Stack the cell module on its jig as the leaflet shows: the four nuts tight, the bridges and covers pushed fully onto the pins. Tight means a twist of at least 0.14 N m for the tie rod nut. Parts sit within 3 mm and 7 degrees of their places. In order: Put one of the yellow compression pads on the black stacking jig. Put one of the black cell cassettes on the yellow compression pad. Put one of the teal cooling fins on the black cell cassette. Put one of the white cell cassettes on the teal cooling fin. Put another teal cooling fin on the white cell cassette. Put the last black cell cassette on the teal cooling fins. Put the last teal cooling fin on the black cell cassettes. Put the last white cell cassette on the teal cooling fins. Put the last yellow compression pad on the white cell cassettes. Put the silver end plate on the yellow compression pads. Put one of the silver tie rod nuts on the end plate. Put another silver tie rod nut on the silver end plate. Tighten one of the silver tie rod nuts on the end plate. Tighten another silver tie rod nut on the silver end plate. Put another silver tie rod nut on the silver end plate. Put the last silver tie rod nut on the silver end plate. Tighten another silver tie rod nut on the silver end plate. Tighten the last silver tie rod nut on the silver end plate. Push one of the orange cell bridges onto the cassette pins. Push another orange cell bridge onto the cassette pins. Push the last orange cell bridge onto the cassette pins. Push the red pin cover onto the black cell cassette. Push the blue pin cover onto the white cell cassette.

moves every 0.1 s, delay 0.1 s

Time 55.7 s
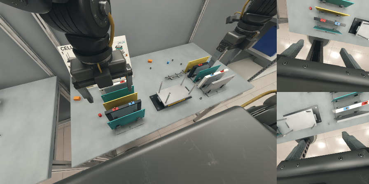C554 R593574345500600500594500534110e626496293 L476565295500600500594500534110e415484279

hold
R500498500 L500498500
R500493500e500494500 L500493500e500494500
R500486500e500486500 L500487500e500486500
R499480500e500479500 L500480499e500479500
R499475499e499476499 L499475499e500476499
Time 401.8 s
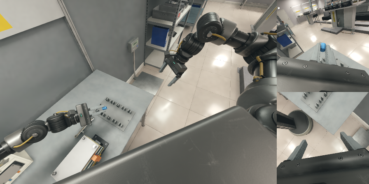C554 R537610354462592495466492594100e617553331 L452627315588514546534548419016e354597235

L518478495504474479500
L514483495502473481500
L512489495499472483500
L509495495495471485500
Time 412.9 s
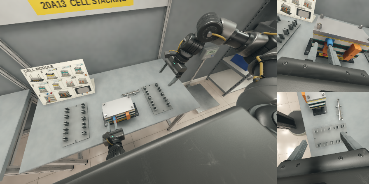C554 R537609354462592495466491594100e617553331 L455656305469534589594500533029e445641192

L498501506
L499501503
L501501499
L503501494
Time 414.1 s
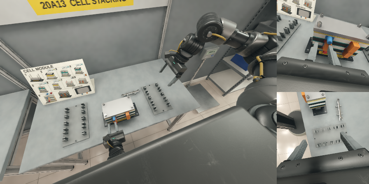C554 R537610354462592495466492594100e617553331 L456656302469534589594500533030e446641189

L507496481e501496486
L510492474
L512488468
L512487467
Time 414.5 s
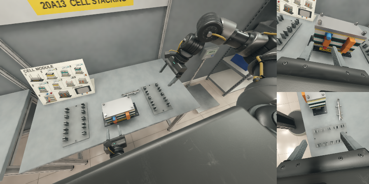C554 R537609354462592495466491594100e617553331 L459655294469534589594501533061e447639184

L510489472
L506493482
L502496492
hold
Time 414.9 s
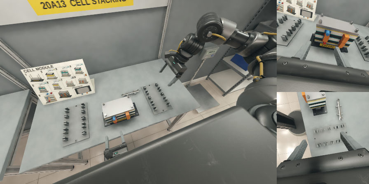C554 R537609354462592495466491594100e616553332 L462651285469534589594501533070e449635175

L500500500
hold
hold
hold
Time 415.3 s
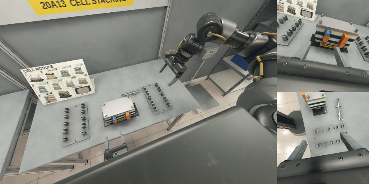C554 R537609354462592495466491594100e616553331 L463650284469534589594501533070e449635174

hold
hold
hold
hold
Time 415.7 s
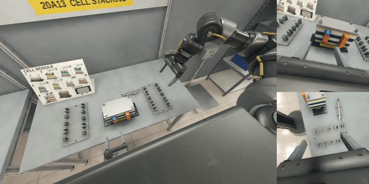C554 R537609354462592495466491594100e617553331 L463650284469534589594501533070e449635174

hold
hold
hold
hold
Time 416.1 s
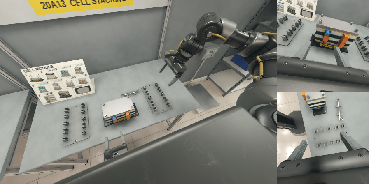C554 R537609354462592495466491594100e616553331 L463650284469534589594501533070e449635174

done
